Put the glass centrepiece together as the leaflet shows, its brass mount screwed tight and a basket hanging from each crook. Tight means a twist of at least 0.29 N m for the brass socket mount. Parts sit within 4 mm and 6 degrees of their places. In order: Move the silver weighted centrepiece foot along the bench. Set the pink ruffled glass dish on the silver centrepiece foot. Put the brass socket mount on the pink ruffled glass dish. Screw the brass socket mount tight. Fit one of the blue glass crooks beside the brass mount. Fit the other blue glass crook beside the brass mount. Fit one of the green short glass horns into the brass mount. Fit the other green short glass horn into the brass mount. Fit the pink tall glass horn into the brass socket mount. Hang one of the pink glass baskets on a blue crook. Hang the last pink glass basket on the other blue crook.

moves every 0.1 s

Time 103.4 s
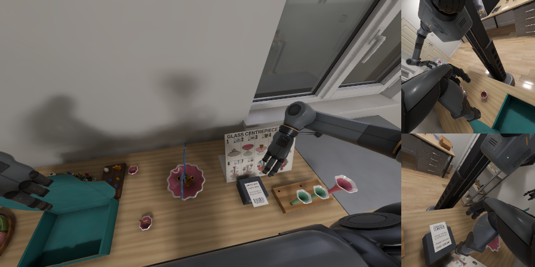C548 R577627321495600494441492419076t517500624i528593625m506593625r487540566e622553272 L393595281500600499404500529047t517497624i527411625m506456575r487460566e383517212 E490548

R562515487499476500500
R562516486498476499500
R561517486498476499500
R560518486499476499500
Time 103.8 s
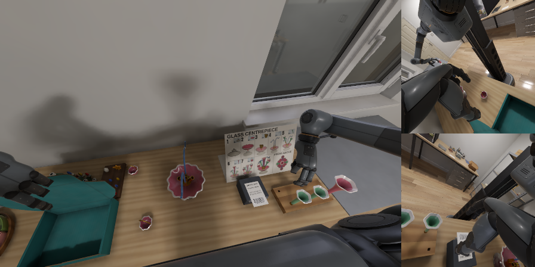C548 R603633315497600491473490404076t517500624i528593625m506593625r487540566e623551270 L393595281500600499404500529047t517497624i527411625m506456575r487460566e383517212 E490548

R559520486499477499500
R559522487499477499500
R556524487499478499500
R547526489499481499500
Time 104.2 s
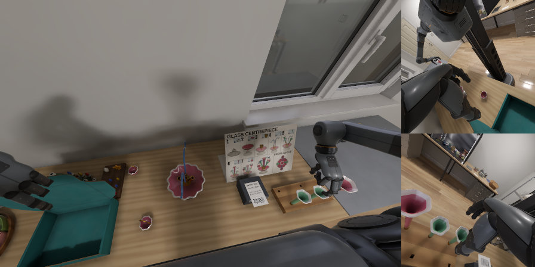C548 R628642309500599489507489401076t517500624i528593625m506593625r487540566e623551269 L393595281500600499404500529047t517497624i527411625m506456575r487460566e383517212 E490548

R535526492499486499500
R520523495499492499500
R508520497500496499500
R502512500
